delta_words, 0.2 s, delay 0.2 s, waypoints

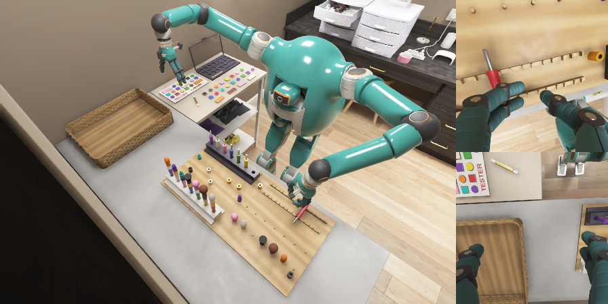R -277 642 1014, 0 100 0, 74 0 -67, 126, tips 0 -75 146, 12 74 147, -12 74 147. L 247 875 496, -14 98 15, -54 -20 82, 20, tips 0 19 145, 12 -18 147, -12 -18 147. Base. Camera 955, -2 76 64, 100 2 0

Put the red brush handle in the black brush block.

R right 0i500500500m500500500 L right 21 down 5 near 25 tipnear 5 ccw 9 tipright 14 open 1t500501500i500500500m500500500 B500500500
